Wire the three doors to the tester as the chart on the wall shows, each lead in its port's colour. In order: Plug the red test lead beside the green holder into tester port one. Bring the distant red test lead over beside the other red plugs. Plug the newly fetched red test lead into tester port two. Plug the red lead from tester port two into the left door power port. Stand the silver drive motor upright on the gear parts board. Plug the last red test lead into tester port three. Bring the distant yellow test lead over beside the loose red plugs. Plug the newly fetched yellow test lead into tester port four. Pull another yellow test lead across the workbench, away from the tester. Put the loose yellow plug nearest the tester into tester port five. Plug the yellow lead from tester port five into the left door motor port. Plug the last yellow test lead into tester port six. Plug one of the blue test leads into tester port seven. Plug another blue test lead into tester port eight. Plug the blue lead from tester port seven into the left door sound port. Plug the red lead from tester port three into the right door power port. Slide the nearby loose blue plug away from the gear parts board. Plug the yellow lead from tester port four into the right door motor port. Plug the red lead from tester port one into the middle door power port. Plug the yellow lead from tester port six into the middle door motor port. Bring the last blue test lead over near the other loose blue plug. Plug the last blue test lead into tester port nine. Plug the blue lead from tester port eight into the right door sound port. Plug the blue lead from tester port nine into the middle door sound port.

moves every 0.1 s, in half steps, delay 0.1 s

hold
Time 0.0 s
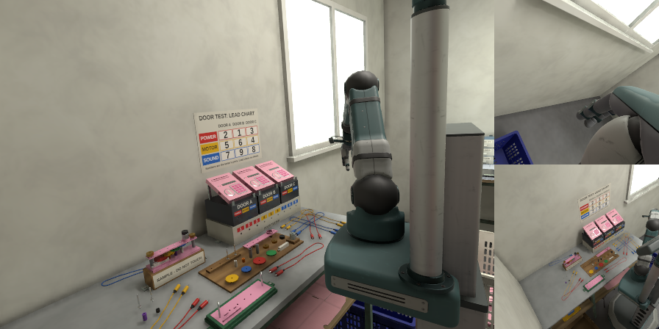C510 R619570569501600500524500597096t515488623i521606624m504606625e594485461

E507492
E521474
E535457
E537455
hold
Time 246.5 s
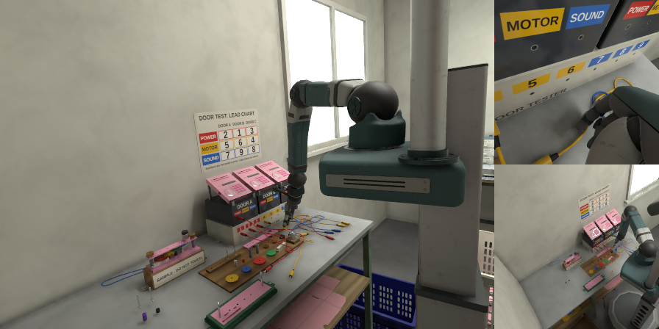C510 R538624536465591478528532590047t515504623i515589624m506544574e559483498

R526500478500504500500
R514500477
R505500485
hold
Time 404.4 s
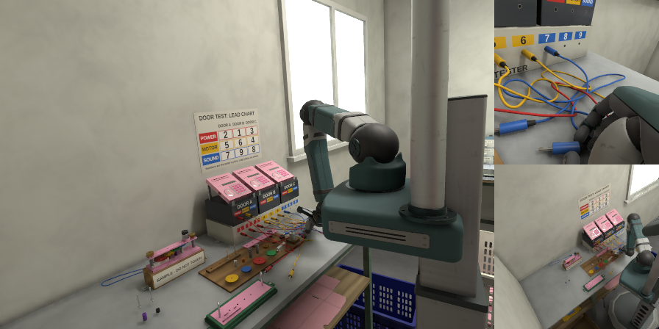C510 R552632520453586519537499593005t518531606i518559608m506543574e565502498

R497506508t500504501i501495501
R495506507t499499501i499500501
R495506507t499502499i500498499m500500499
Rt500505498i501496498m500500497
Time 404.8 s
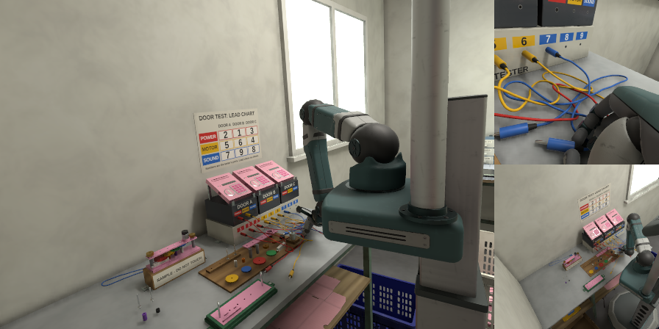C510 R552632521453586519537499593002t518532606i519556607m506543574e565502498

Rt500507498i501495498
Rm500500497
Rm500500497
Ri501495498m500500497
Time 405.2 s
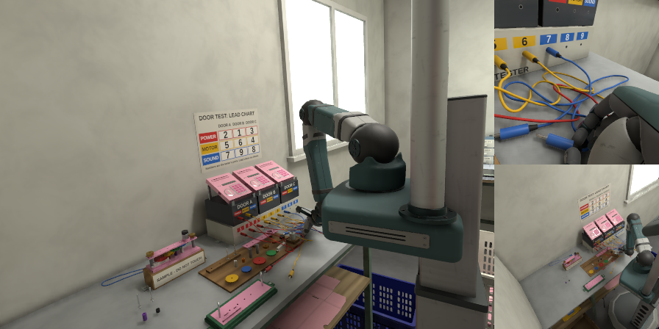C510 R551632521453586519537499593000t518534606i519555607m506543570e565502498

Rm500500497
hold
Rt500506498i501494497m500500497
Rm500500497
Rt499504498i500496498m500500499
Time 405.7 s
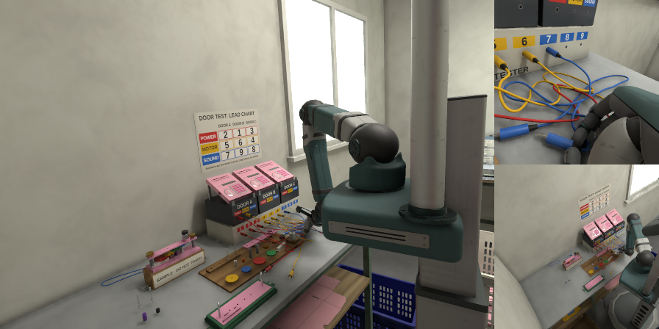C510 R551632521453586519537499593000t519534606i520555608m506543566e565502498

Rt499500500i499502499m500500504
Rt499497500i499507500m500499507
Rt499496501i499508501m500500503
Rt499495502i499508501m500500502
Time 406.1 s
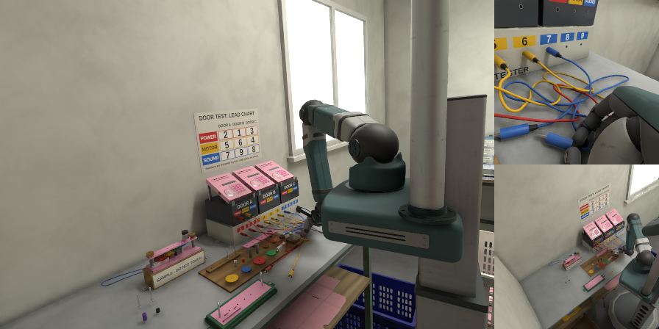C510 R551632521453586519537499593002t519534605i519559606m506543571e565502498

R500504500i498507502m500501503
Rt498496502
Rt498496502i498504502
R497506500500498500500
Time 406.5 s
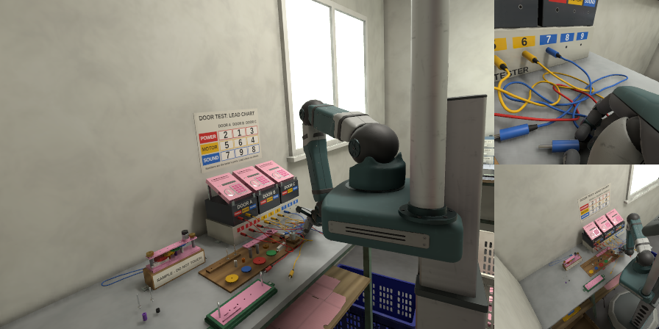C510 R551632521453586520537499593007t518531606i518564607m506543574e565502498

R494506500t499499501i500501501
R491508502t499502500i500498500m500500499
R490508504500498500500t500504499i501495498m500500497
R490508504t500504499i501495498
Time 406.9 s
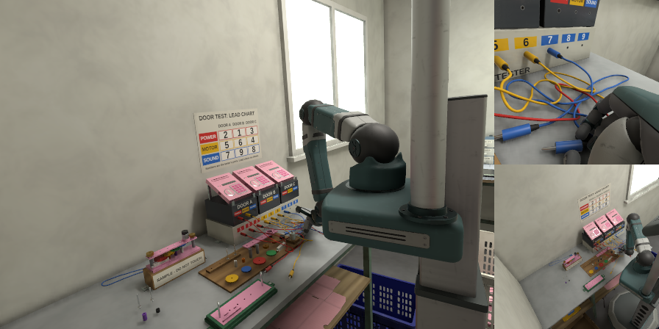C510 R550632521453586519536499593005t518533605i518562607m506544573e564502498

R491506502499498498500m500500497
R491506502499498498500t500500501i500499501m500500497
R490504504500498500500t499496502i499502502m500500497
R491504502500498500500t499497502
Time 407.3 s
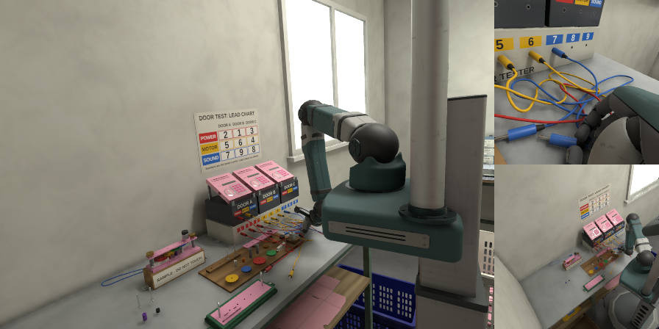C510 R549632522453586518535499594001t518536604i519559605m506544569e564502497

Rm500500501
Rt500498502m500500503
Rm500500504
hold
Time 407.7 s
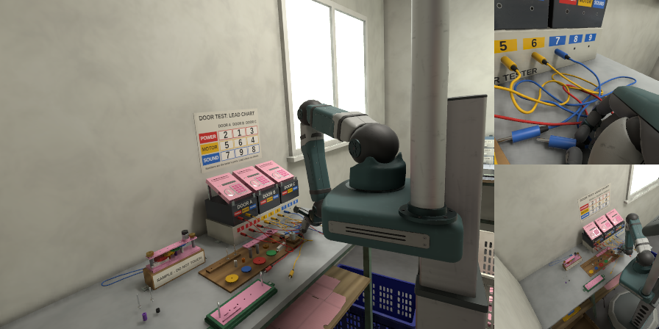C510 R548632522453586518534499594002t518535604i518560606m507543571e563502497

Rt500501501i500499501m500500501
Rt500503500i501497500m500500497
Ri501496499
Rt500504499m500500497
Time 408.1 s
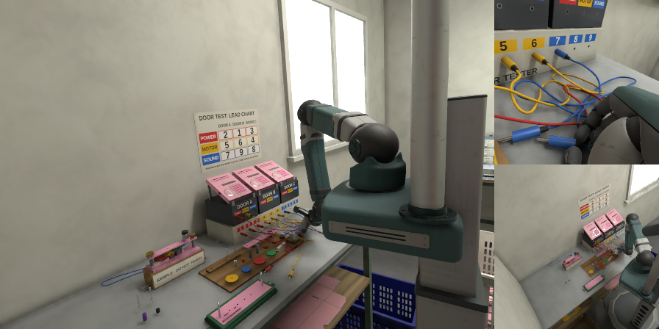C510 R548632522453586518534499594000t519536605i519559606m507543570e563502497

Ri500497499m500500497
Rm500500497
Ri500496499m500500497
Rm500500497
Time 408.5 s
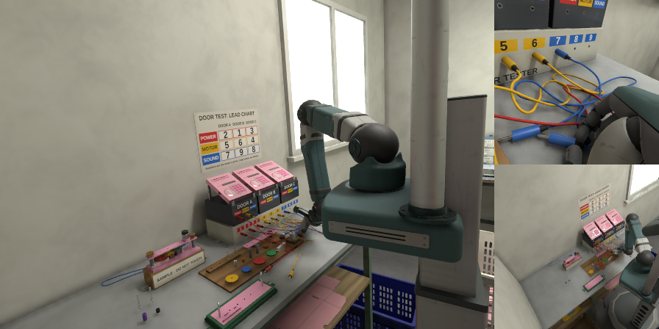C510 R548632522453586518534499594000t519537605i519559606m507543566e563502497

Rm500501498
hold
Rt500504499i501496499m500501499
Rt500505498i501495498m500501499
hold
R500500497500500500500
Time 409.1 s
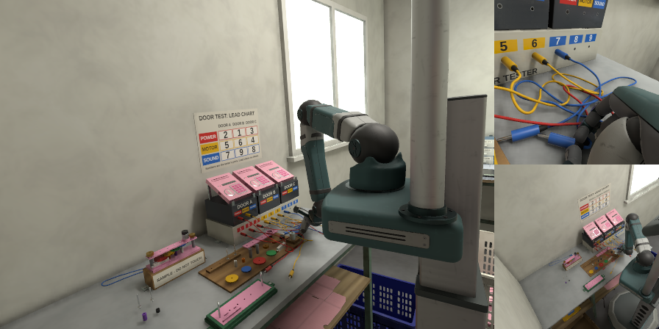C510 R548632522453586518534499594000t519537605i519558606m507545563e563502497

R502492499
R503482500503500500500i501495498
R504472499504502502500t499502499i500497499
R507466502504502502500t500502500i500498500
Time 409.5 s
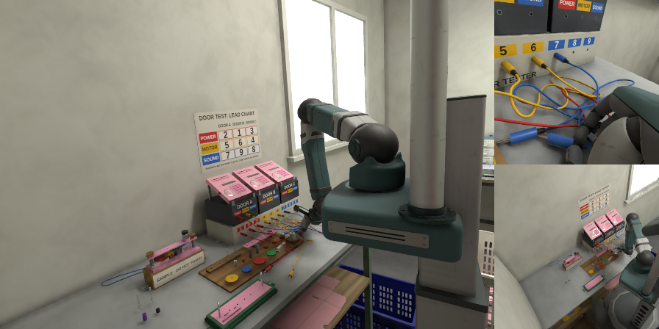C510 R549628522452585520535497594000t518537605i518558607m507545563e564499496

R511462506503502500500m500499501
R515458511501504502500m500499502
R522456513500506500500
R527458519500508500500t500502499i501497499
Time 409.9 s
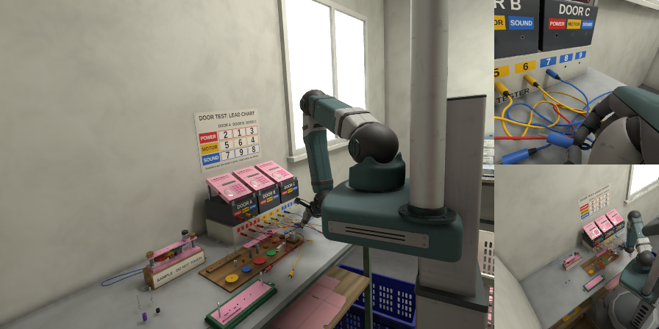C510 R552620524453585523538496593000t518537606i518558608m507544564e567490494

R532462525500510500500
R540470534500512500500
R548476540500514500500t500503499i500498499
R552484548500514500500t500503499i500498499
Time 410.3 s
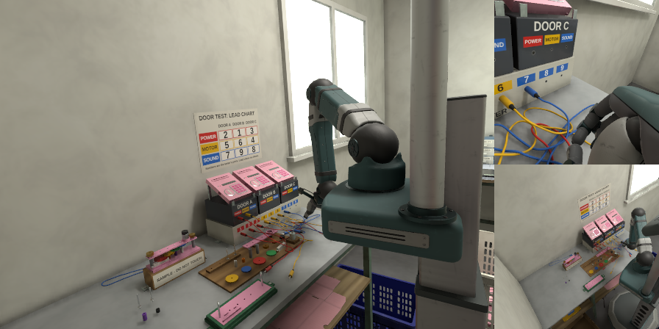C510 R560613531455585526545497589000t518539605i519555607m507544565e574483491

R553492552500514500500t500502501i500497501m500499510
R550498554500512500500t500502502
R547502557500510500500i500497501
R543508558500510500500t499500500i500499500m500501502
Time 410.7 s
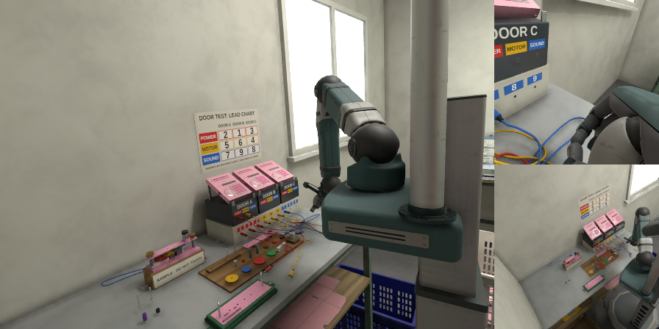C510 R571613544457585531554497584000t518541607i519553608m507543574e580483492

R532510546t500502499i500497499m500501498
R517506522m500500497
R507500505502500499500m500500497
Rm500500497
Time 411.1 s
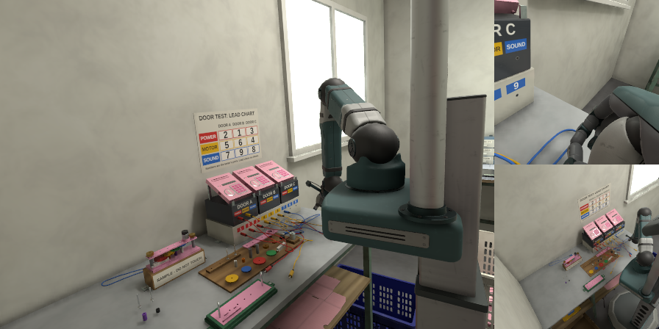C510 R574614548458585532555496583000t518541606i519552608m507544571e582485493

R503500500500500500500m500500497
hold
hold
R491504487500498500500
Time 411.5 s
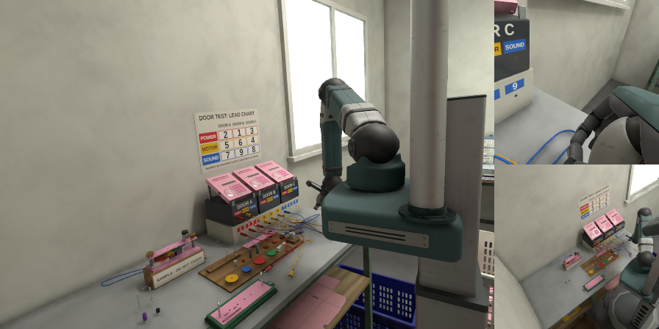C510 R574614549458585532556496583000t518541606i519552608m507544569e583485493

R479508470499494498500t500500499i500500499
R461512449499490498500t500495500i499506499m499500502
R451510434496486498500t500491500i499510499m499500505
R456506440496488498500t500490501i499510500m500500505
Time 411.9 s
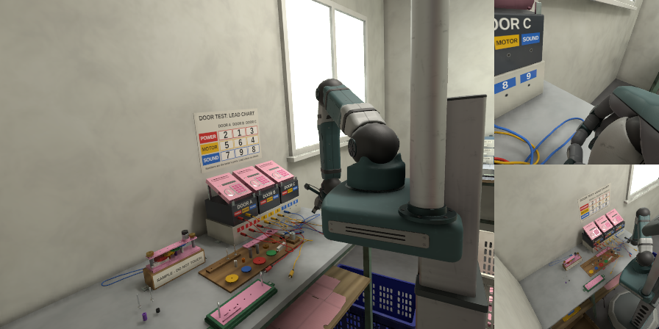C510 R568616539457586528550497587000t518537606i518557607m506543571e579485493

R465502456497490500500m500500502
R470504462497492500500t500497500m500500501
R466506458499490498500
R457522445499486498500
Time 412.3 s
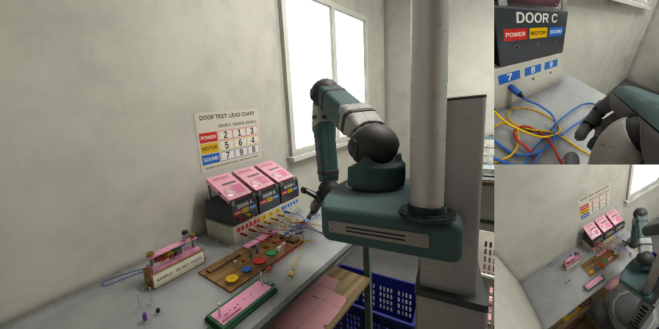C510 R560617528456587523543498590008t518530607i518564608m506543574e574485492

R450538437497484500500
R460542448497486500500
R474534467497490500500
R487518485
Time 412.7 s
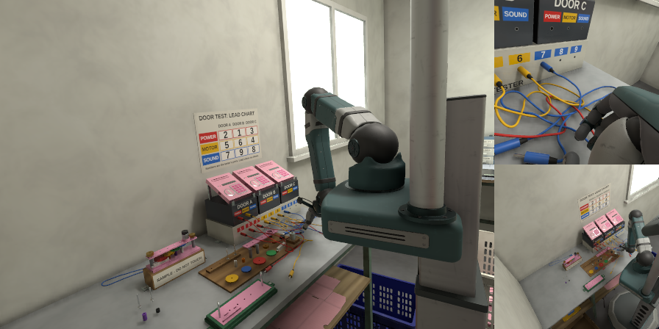C510 R553624519455588518535499594008t517530606i518564608m506543574e567493495

hold
hold
hold
R490504506500496500500
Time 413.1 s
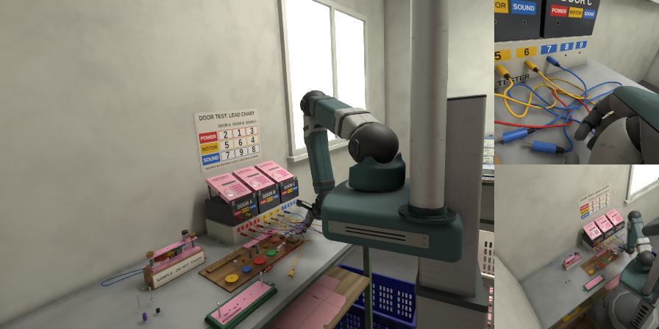C510 R552625519455588517535499594008t517530606i518564608m506543574e566494495

R478510511500492497500t500503499i500497499
R469516516499490496500t500501500i500499500
R465518517499490496500t500503499i500497499
R473522515499492498500t501505498i501496498m500500497
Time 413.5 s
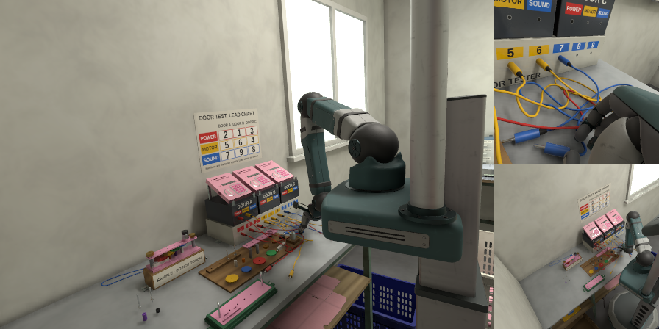C510 R546629522456589514528499596005t518532606i518562607m506543574e562495495

R487526506t500500499i500499500m500501500
R496522501500498500500t500498501i500501501m500500501
R500512500m500500502
hold
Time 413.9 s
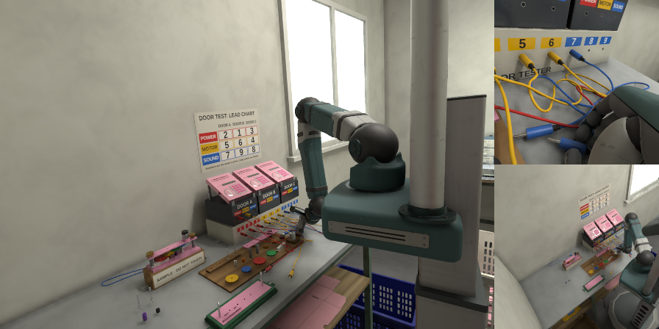C510 R545632522456589513527499596005t518533605i518561607m506543574e561499496

R500504500i499502501
hold
hold
Rt499503501i500496501
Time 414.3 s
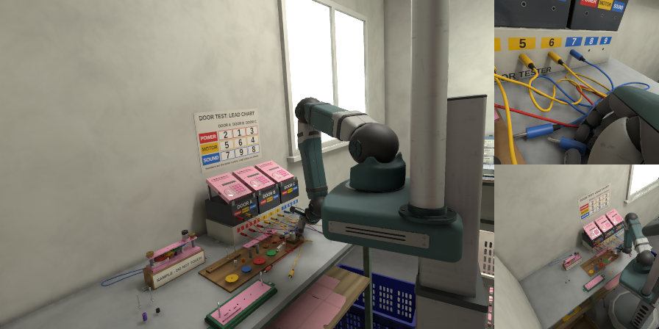C510 R545632522456589513527499596005t518533605i518561607m506543574e561499496

hold
Rt500504501i501495501
Rt499498500i500497500
Rt500500499i501498499
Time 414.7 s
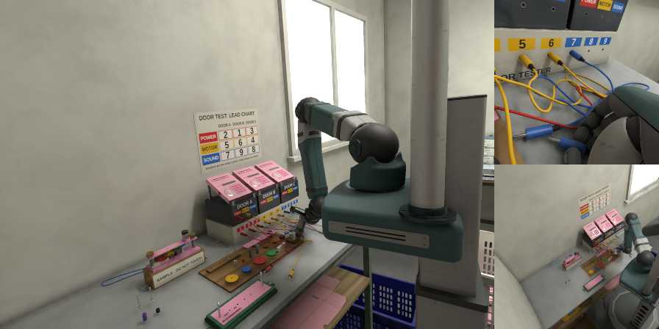C510 R545632523456589513527499596002t518534606i518558608m506543574e561499496

Rt500503498i501496497m500500497
Rt500506498i501495497
Rt500505498m500500497
Rm500500497
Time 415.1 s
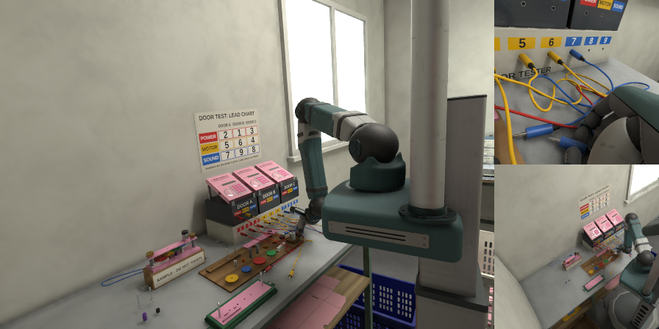C510 R545632522456589513527499596000t518535605i519557607m506543571e561499496

R500502500m500500497
Rm500500497
hold
Ri501495498m500500497
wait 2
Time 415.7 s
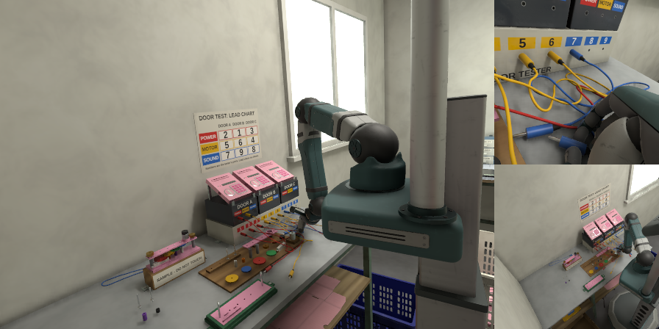C510 R545632522456589513527499596000t518535605i519557607m506543566e561499496

Rt500510496i501490496m500501498
R500500500t502516491i503484491m500501499
R500490500t502520488i504482488m500501499
R500476500t502520488i504482488m500501499
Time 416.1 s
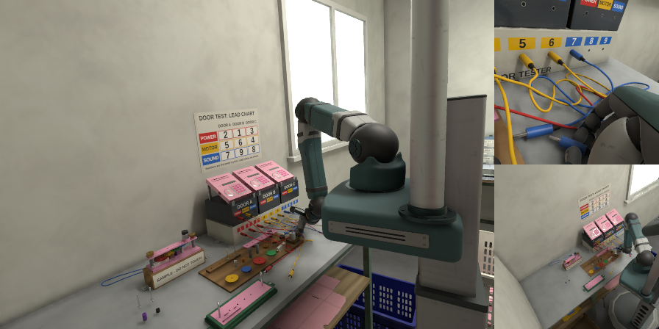C510 R545631522456589513527499596000t519536605i519556607m506545564e561499496

R503462500t501517491i503484491m500501498
R510454502501504502500t501512493i503488493m500501498
R532452509504512505500t500509496i502491495
R554452519505518506500t500509495
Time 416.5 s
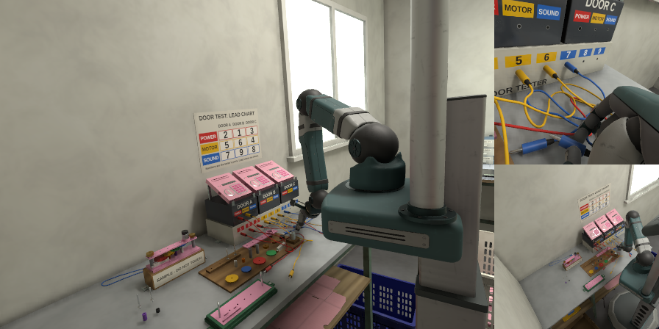C510 R548622523456588516530498595000t518536606i518556608m506546562e564490493

R571462536507524508500
R577474552507528508500
R578484565506530510500
R574490573506528510500
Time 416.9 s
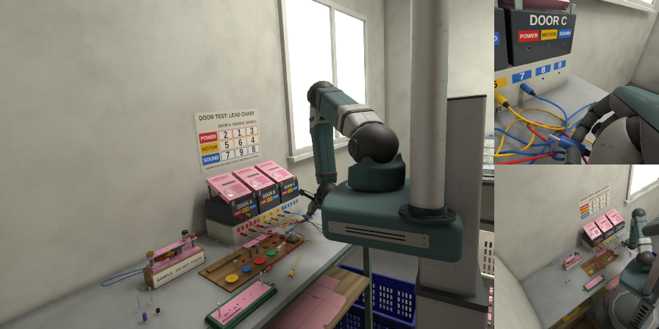C510 R564616536454584530550497586000t518536606i520556608m506546562e575486493

R565496581506524510500
R556502589508522509500t501510495i501490494m500499501
R546506592511520512500t501513493i501488493
R529510589513518515500t501515491i501486491
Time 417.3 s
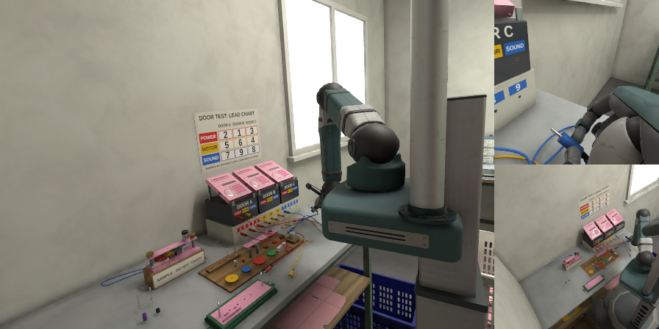C510 R574616555453577542563497577000t519536606i520556608m506545563e582490495

R488518574514514522500t501517490i501485490
R449524555507510529500t502519488i503483488
R442516524471510525500t502520487i504482487
R453504501435508517500
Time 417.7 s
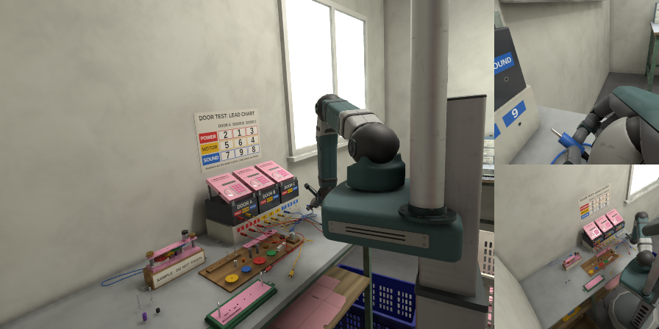C510 R566620564444571543568510572000t519536606i519556608m506545563e579497498

R459498496423506509500
R459504501432504504500
R462512512455500500500
R473516518
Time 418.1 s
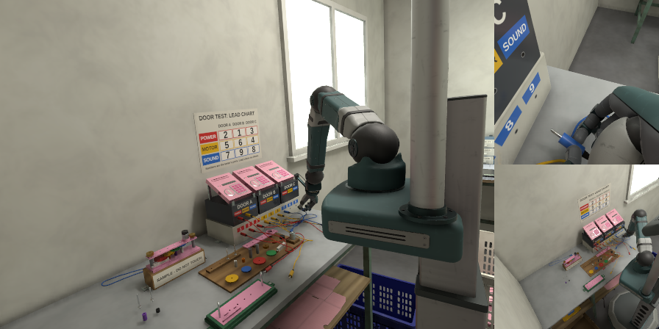C510 R557622564442581509570544557000t519537605i519556608m506545563e574491495

R485512513494498500500
R492504507t502518489
Rt501514492i503485490m500501499
Rt501510495i502489493m500501498
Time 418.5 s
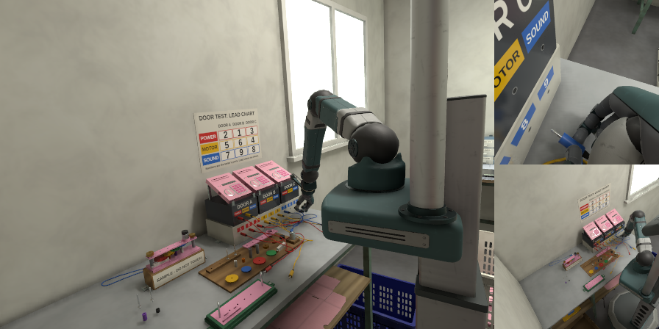C510 R555623565442581508569545557000t518537605i519556608m506545562e573494496

Rt501508496i502491494
Rm500499500
Rm500500501
hold
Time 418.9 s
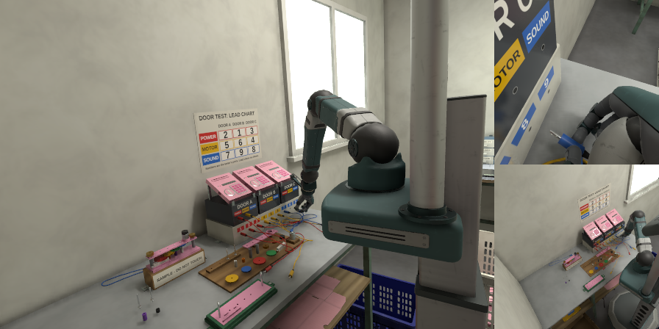C510 R556623565442581508569544557000t519537606i519557608m506545562e573494496

R500500500500498500500
R498500501499496498500
R498498504496492495500
R495498507492486494500
